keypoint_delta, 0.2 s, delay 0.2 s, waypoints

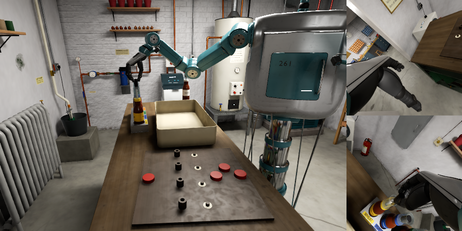R -200 164 1027, 1 100 0, -94 1 -33, 12, tips 16 33 124, 24 61 126, 7 60 125. L 508 194 475, 0 100 0, 37 0 93, 96, tips 15 12 123, 21 -106 124, 4 -106 125. Base. Camera 453, -1 34 94, 100 1 0

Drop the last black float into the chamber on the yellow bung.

R501501499488500497510500504t502507498i499493498m500499500 L500500500 B500500501
